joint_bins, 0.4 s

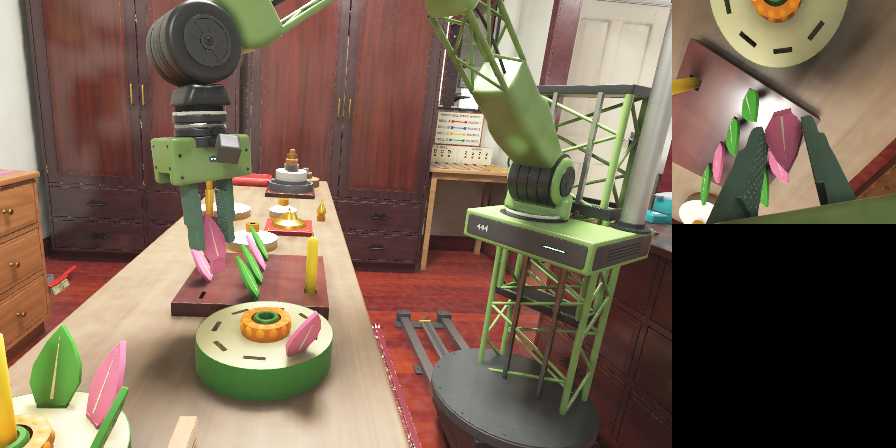R joints -6 49 75 5 59 -103, 997 118 899, -7 7 -100, 95 29 -4, 34. Torso joints 562. Base. Camera 1169 643 1077, -55 -79 -25, -83 56 7

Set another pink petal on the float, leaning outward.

121 120 141 123 114 195 84 128 128 128 128
